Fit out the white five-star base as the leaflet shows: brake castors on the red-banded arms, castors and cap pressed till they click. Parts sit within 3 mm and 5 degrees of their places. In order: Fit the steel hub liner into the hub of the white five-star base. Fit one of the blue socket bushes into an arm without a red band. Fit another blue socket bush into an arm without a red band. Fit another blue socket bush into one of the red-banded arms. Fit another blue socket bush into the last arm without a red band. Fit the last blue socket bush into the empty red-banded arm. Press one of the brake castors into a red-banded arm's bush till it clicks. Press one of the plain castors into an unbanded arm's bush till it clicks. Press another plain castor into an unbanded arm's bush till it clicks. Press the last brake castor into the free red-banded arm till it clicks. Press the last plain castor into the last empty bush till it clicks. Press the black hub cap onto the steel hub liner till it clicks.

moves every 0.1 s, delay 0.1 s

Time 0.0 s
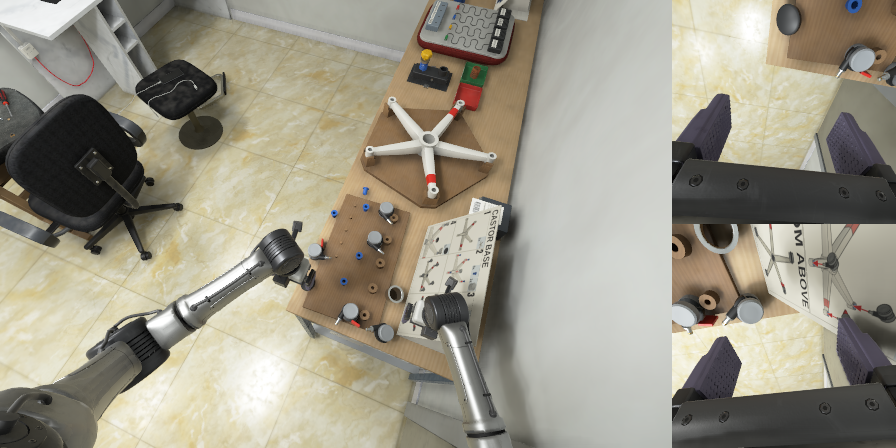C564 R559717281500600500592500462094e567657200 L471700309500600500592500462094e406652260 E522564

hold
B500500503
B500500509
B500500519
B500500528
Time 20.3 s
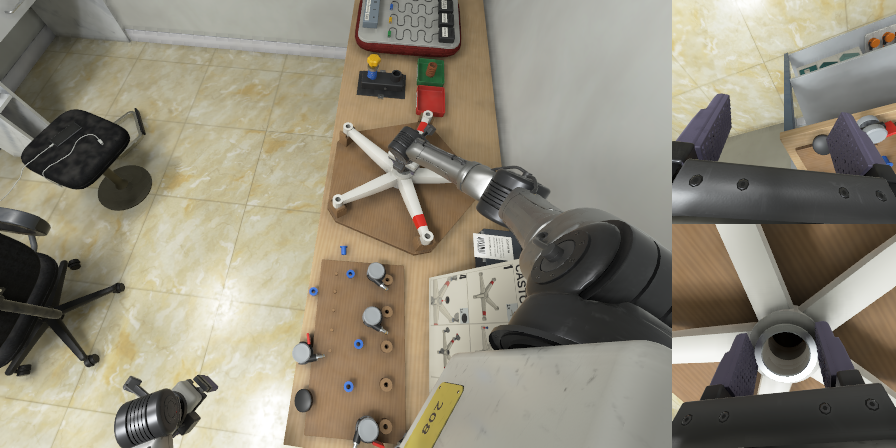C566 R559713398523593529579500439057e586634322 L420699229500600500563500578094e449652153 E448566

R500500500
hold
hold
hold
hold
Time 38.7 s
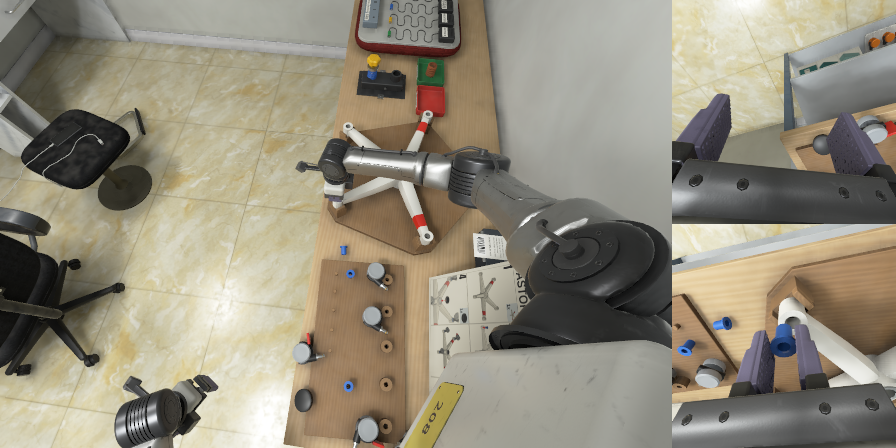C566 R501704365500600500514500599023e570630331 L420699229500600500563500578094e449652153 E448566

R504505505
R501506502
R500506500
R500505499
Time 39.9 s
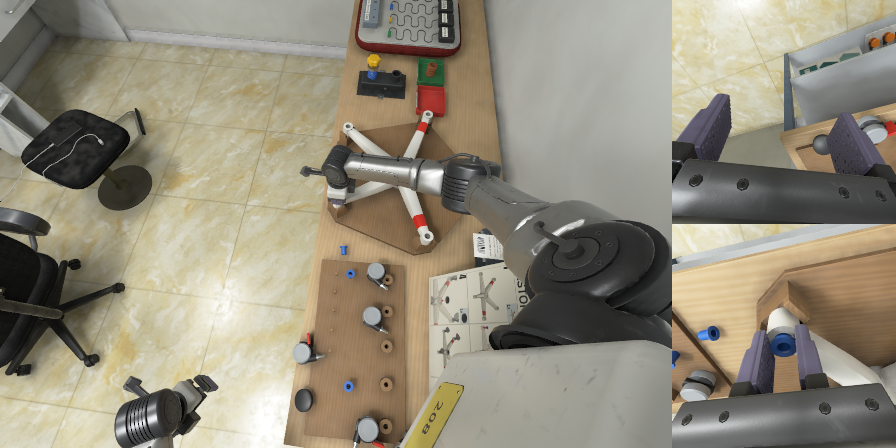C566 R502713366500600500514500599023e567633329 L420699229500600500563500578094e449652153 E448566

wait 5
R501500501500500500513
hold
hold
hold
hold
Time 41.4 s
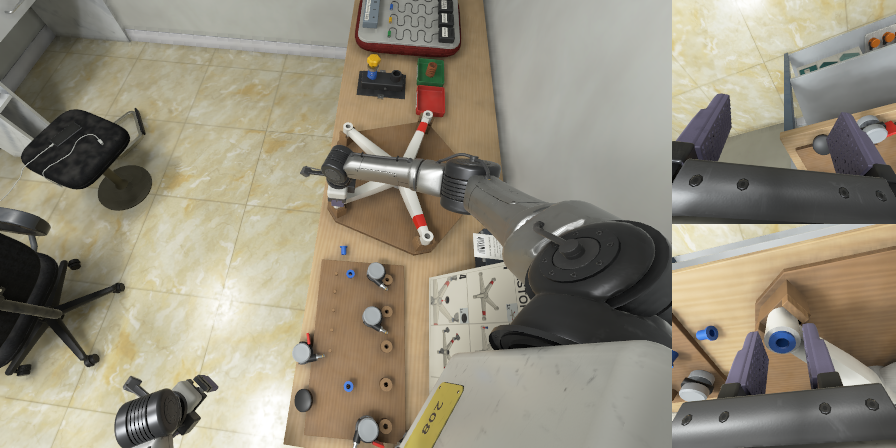C566 R503713367501600500514500599036e566633329 L420699229500600500563500578094e449652153 E448566

R504488475
R508503454
R510513442
R509515441
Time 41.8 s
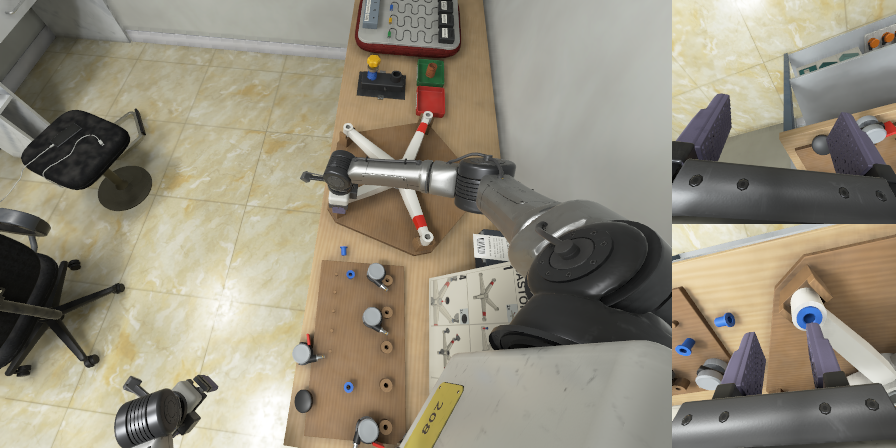C566 R504709356501600500514500599042e574632328 L420699229500600500563500578094e449652153 E448566

R508515443
R509515443
R510516443
R509515447
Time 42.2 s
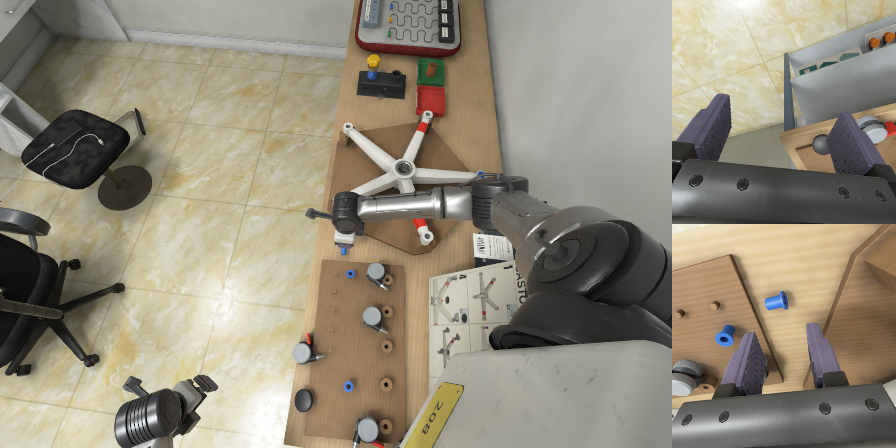C566 R508715330501600500514500599042e582637320 L420699229500600500563500578094e449652153 E448566

R506511458
R504507472
R502504486
R501501496
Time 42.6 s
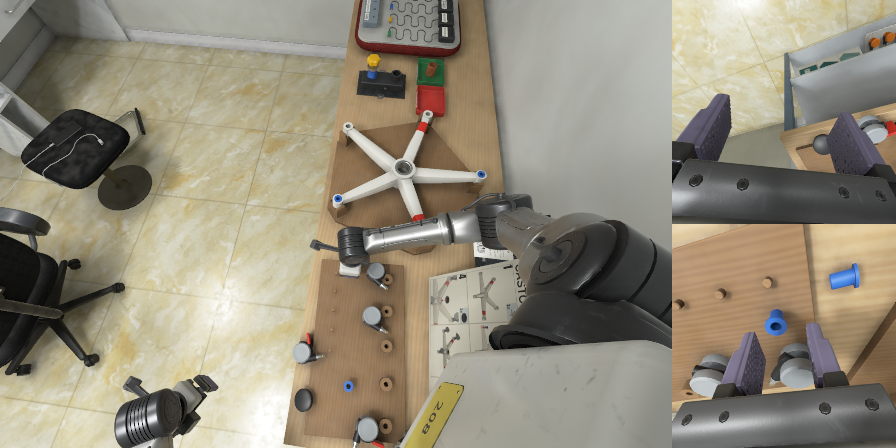C566 R511720312501600500514500599042e585642313 L420699229500600500563500578094e449652153 E448566

hold
hold
R500509500500500501500
R500518500500499501500
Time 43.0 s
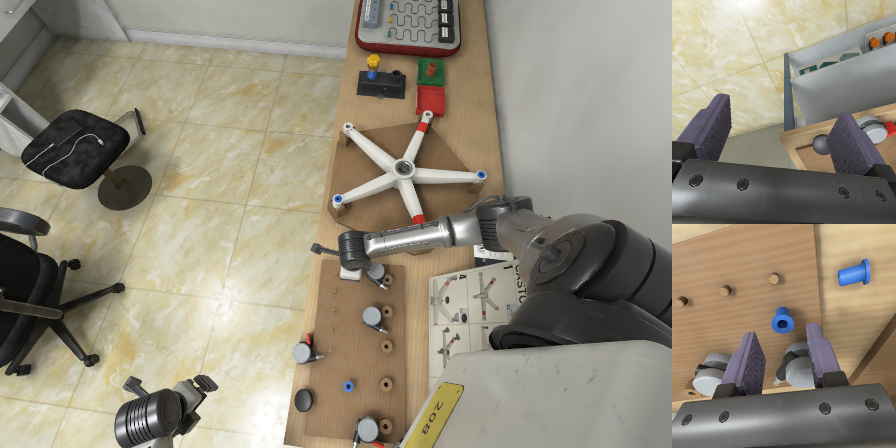C566 R511721311501600500514500599042e586642312 L420699229500600500563500578094e449652153 E448566

R500520499
R500517500500500500460
R500510500500500500460
R500504500500500500460
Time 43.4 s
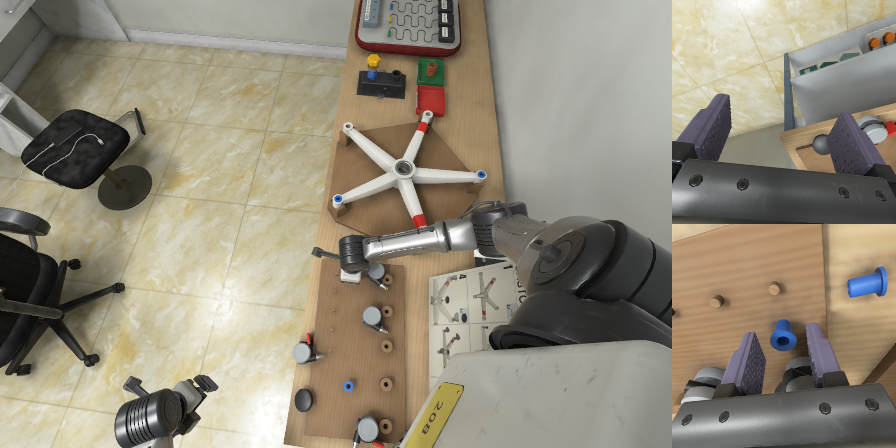C566 R511728311500600500514500599042e583644310 L420699229500600500563500578094e449652153 E448566

hold
R500500500500500500465
hold
R500500500
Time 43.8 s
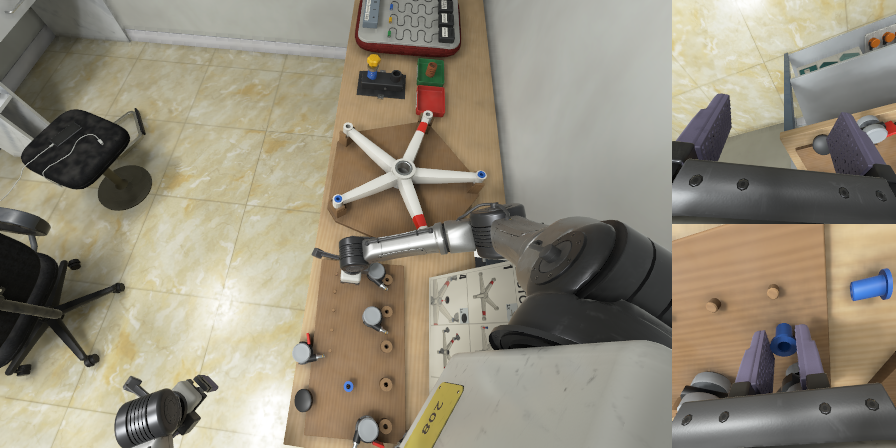C566 R511729311500600500514500599024e583645309 L420699229500600500563500578094e449652153 E448566

hold
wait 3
R500489500
R501477501
R505465507500504500500
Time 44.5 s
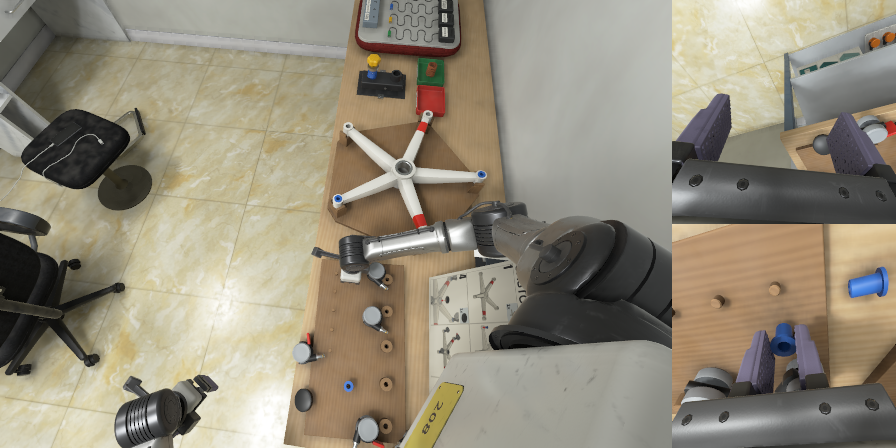C566 R511726310500600500513500599023e584644310 L420699229500600500563500578094e449652153 E448566

R510458514500509500500
R517458522500515500500
R522463530500519500500e526473519
R528474538500521500500
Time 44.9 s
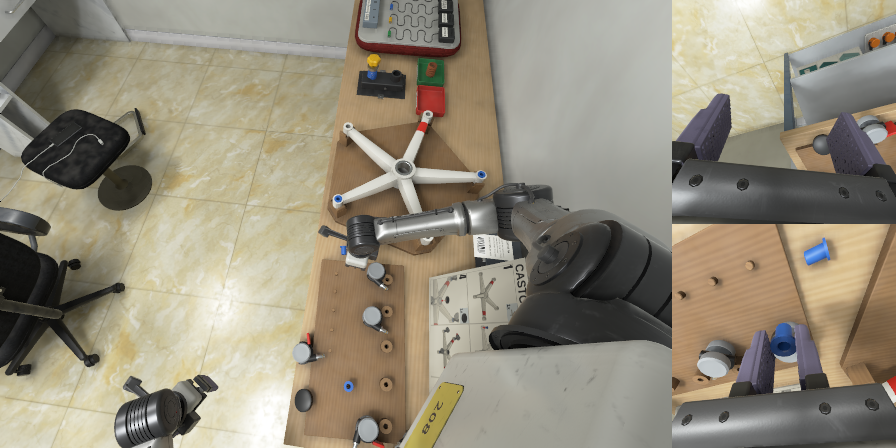C566 R516709318499600500530500595023e592637316 L420699229500600500563500578094e449652153 E448566

R531485543500521500500
R531495543499520500500
R529499540500518500500
R523500532500514500500
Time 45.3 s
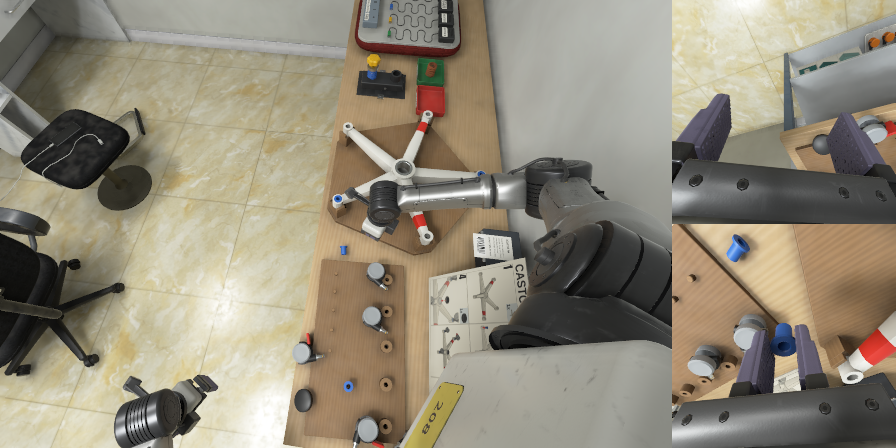C566 R530703336500600500557501582023e603625322 L420699229500600500563500578094e449652153 E448566

R516500522500509500500
R508500511
R502501503501501500500
hold
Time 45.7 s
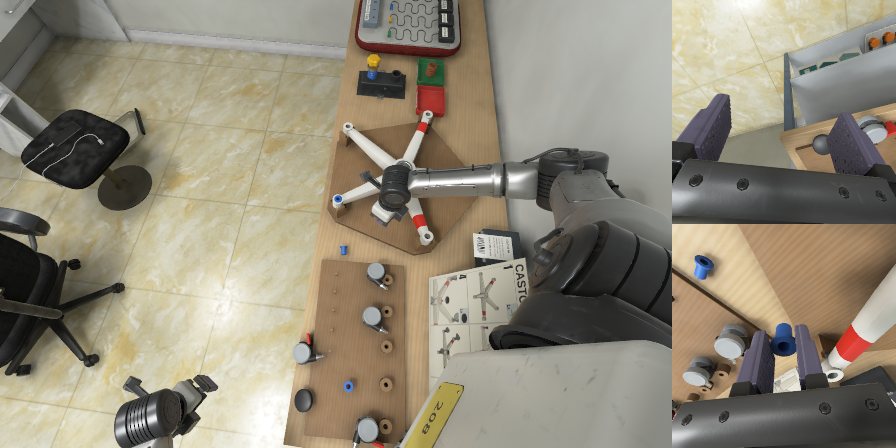C566 R536703344499600500566500575023e606620323 L420699229500600500563500578094e449652153 E448566

hold
hold
hold
B501498500
B506490500
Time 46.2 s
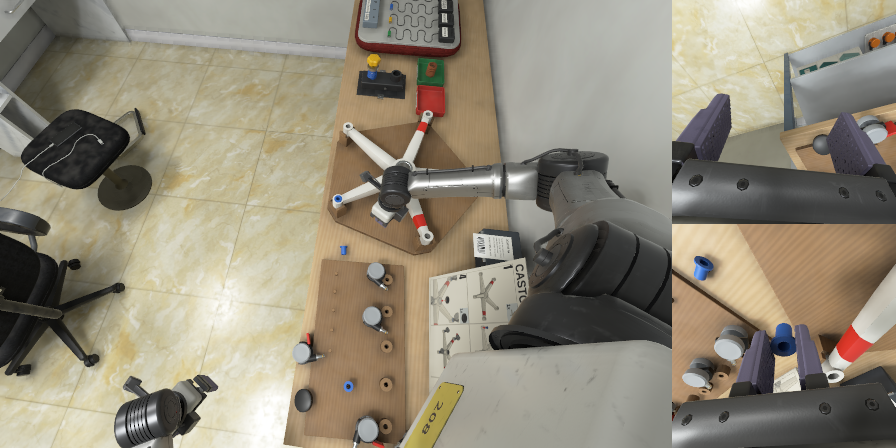C566 R535703344499600501566500575023e606621323 L420699229500600500563500578094e449652153 E448566

B513479500
B519468500
B524459499
B529453499
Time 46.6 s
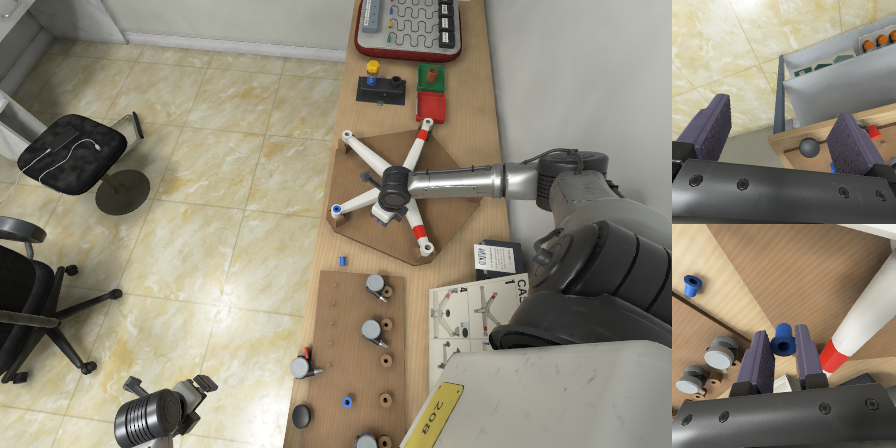C566 R535703343499600501566500575023e606621321 L420699229500600500563500578094e448652150 E448566

B532448499
B532446500
B531447500
B530451499
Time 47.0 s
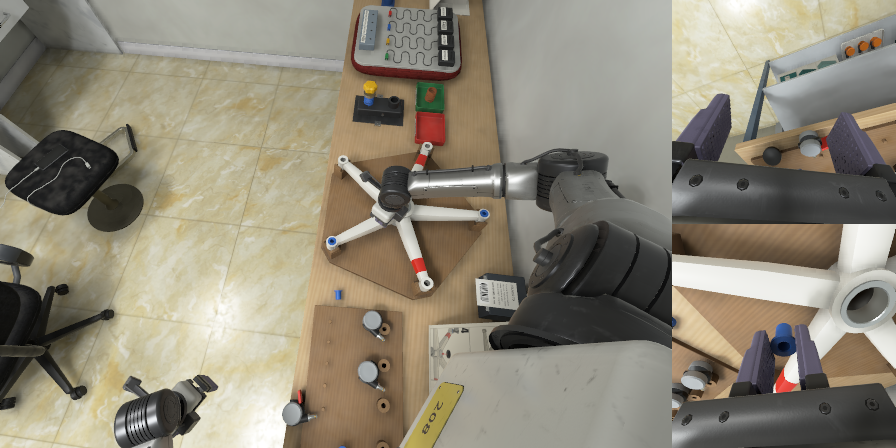C566 R536703344499600501566500575023e606621320 L420699229500600500563500578094e448652149 E448566

B527456499
B522464500
B516473500
B510483500
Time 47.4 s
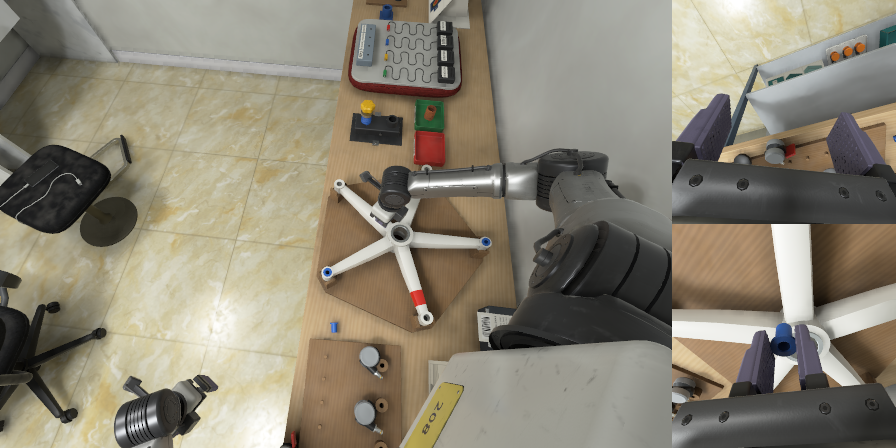C566 R536703344499600501566500575023e606621321 L420699230500600500563500578094e448652151 E448566

hold
hold
hold
hold
